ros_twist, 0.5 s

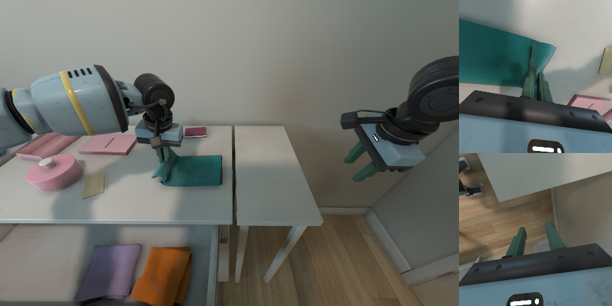R 496 -301 947, 19 0 -98, 98 -2 19, 40. L 595 200 882, 0 14 -99, -1 99 14, 7. Base. Head 0 42. Camera 221 0 1243, 74 0 -67, 0 -100 0

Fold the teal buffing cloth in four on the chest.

right_twist: {linear: {x: 0.000, y: 0.000, z: 0.000}, angular: {x: 0.00, y: 0.00, z: 0.00}}
right_gripper: {position: 0.040}
left_twist: {linear: {x: 0.000, y: -0.035, z: 0.037}, angular: {x: 0.13, y: 0.02, z: 0.00}}
left_gripper: {position: 0.004}
cmd_vel: {linear: {x: 0.000, y: 0.000}, angular: {z: 0.000}}
head: {pan: 0.00, tilt: 0.00}
